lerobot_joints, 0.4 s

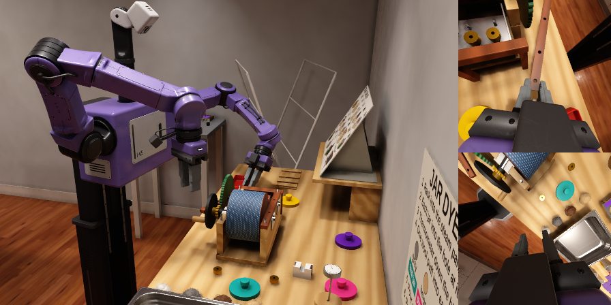R joints 170 29 19 116 -12 -79 -13, 428 -234 272, 0 0 -100, 91 -42 0, 32. L joints 118 77 43 115 -32 -73 -66, 394 246 78, -16 -58 -80, -97 26 1, 19. Torso joints 785. Base. Camera 949 -1087 695, -41 85 -32, 90 43 0
{"right_j1.pos": 169.7, "right_j2.pos": 29.4, "right_j3.pos": 18.6, "right_j4.pos": 115.8, "right_j5.pos": -11.6, "right_j6.pos": -79.3, "right_j7.pos": -12.6, "right_grip.pos": 34, "left_j1.pos": 118.2, "left_j2.pos": 77.2, "left_j3.pos": 43.1, "left_j4.pos": 114.6, "left_j5.pos": -32.2, "left_j6.pos": -73.3, "left_j7.pos": -65.7, "left_grip.pos": 20, "t1.pos": 784.7, "forward.pos": 0.0, "left.pos": 0.0, "turn_left.pos": 0.0}

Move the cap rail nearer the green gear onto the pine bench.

{"right_j1.pos": 169.7, "right_j2.pos": 29.4, "right_j3.pos": 18.6, "right_j4.pos": 115.8, "right_j5.pos": -11.5, "right_j6.pos": -79.3, "right_j7.pos": -12.6, "right_grip.pos": 34, "left_j1.pos": 110.3, "left_j2.pos": 72.6, "left_j3.pos": 41.2, "left_j4.pos": 110.6, "left_j5.pos": -34.4, "left_j6.pos": -63.1, "left_j7.pos": -75.4, "left_grip.pos": 0, "t1.pos": 784.7, "forward.pos": 0.1, "left.pos": 0.0, "turn_left.pos": 0.0}
